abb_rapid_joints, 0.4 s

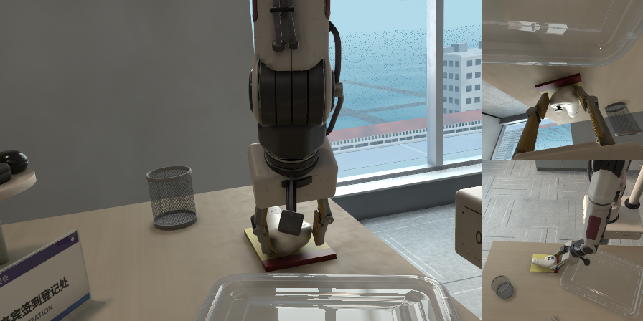R joints 20 37 139 87 -34 -11, 295 -266 38, -11 -56 -82, 99 -14 -4, 65. Camera 469 354 325, -17 -95 -25, -97 20 -10
MoveAbsJ [20.0,36.7,139.5,87.1,-34.3,-11.1], vmax, fine, tool0;
g_MoveTo 64.8;

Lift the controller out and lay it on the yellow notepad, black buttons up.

MoveAbsJ [20.0,36.7,139.4,87.1,-34.3,-11.0], vmax, fine, tool0;
g_MoveTo 98.0;
